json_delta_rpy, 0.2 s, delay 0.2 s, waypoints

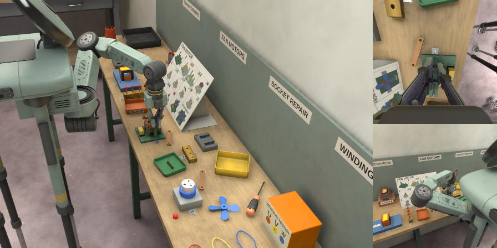R 525 16 93, 0 0 -100, -100 -6 0, 7. Base. Camera 186 -1276 1037, 28 76 -58, 95 -32 3

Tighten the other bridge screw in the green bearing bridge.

{"arm": {"position": {"x": -0.1, "y": 0.2, "z": 0.5}, "rotation": {"roll": 0.0, "pitch": 0.0, "yaw": -6.7}, "grip": 0.00}, "base": {"forward": 0.0, "left": 0.4, "turn_left": 0.0}}
